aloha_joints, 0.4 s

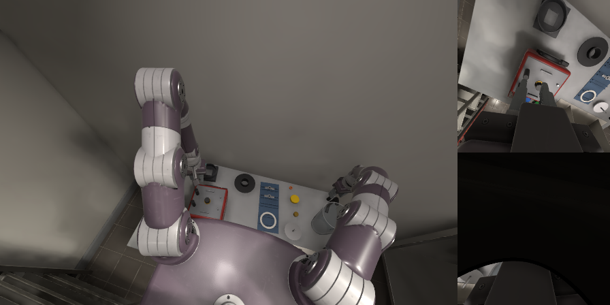R joints 28 89 4 45 0 42 -48, 523 -431 82, -1 0 -100, 35 -94 -1, 42. L joints 15 43 -4 139 7 3 -2, 334 260 251, 0 0 -100, 35 -94 0, 28. Torso joints 902. Base. Camera 15 19 968, 56 16 -81, 28 -96 0
[0.264, 0.743, -0.069, 2.422, 0.130, 0.045, -0.035, 0.29, 0.482, 1.551, 0.073, 0.784, -0.004, 0.741, -0.839, 0.44, 0.902, 0.000, 0.000, 0.000]

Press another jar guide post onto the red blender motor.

[0.263, 0.745, -0.070, 2.421, 0.127, 0.045, -0.031, 0.29, 0.479, 1.572, 0.073, 0.769, -0.005, 0.727, -0.835, 0.44, 0.902, 0.000, 0.000, 0.000]
